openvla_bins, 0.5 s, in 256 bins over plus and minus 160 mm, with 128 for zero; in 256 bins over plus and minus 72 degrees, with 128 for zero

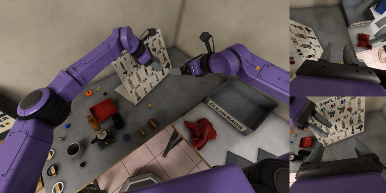R 156 -132 555, -49 -12 87, 79 -49 37, 94. L 65 -151 609, 69 30 66, 22 78 -59, 38. Base. Camera 651, 0 -60 -80

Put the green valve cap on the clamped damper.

128 128 128 128 128 128 255 128 127 128 128 128 128 103 128 128 156
